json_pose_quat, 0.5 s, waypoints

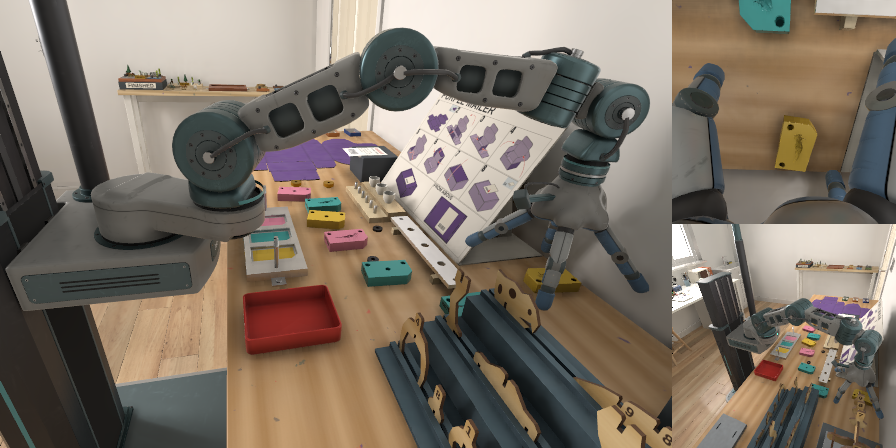R 712 -221 851, 0 0 -100, 67 74 0, 160, tips 0 -94 158, 124 0 138, 0 93 157, -124 0 138. Base. Camera 233 -639 1186, 23 86 -46, 97 -23 5
{"arm": {"position": [0.712, -0.221, 0.851], "rotation": [0.000, -0.358, -0.934, 0.000], "gripper": 0.160, "thumb": [0.000, -0.094, 0.158], "index": [0.124, 0.000, 0.138], "middle": [0.000, 0.093, 0.157], "ring": [-0.124, 0.000, 0.138]}, "base": [0.000, 0.000, 0.000]}

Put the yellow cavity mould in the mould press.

{"arm": {"position": [0.720, -0.235, 0.847], "rotation": [0.001, -0.442, -0.897, -0.001]}}
